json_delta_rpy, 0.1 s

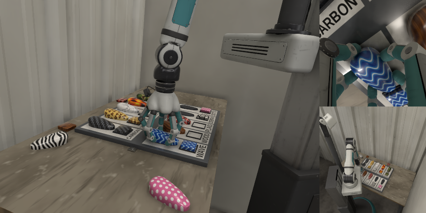R 118 407 34, 0 0 -100, -57 -82 0, 69, tips 0 -43 146, 31 -10 143, 25 34 146, -26 34 146, -31 -11 143. Base. Camera -470 600 330, 91 -28 -31, -26 -96 9

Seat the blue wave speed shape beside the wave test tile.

{"arm": {"position": {"x": 0.1, "y": 0.0, "z": -0.6}, "grip": 0.34}}
